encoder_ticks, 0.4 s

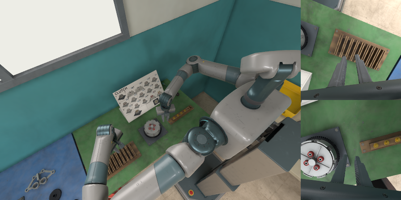R joints 79 -2 -102 106 76 -82 -45, 405 133 106, 0 0 -100, -42 -91 0, 22. L joints 97 94 -106 125 -96 83 -120, 380 527 198, 1 0 -100, -48 88 0, 25. Torso joints 815. Base. Camera -1 473 1065, 53 -30 -80, -57 -82 -8
2941,2026,889,3254,2908,1113,1532,22,3152,3118,846,3470,958,2991,686,25,815,0,0,2048

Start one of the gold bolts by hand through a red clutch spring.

2988,2112,802,3347,2896,1197,865,19,3150,3118,845,3470,956,2988,686,25,817,0,0,2048
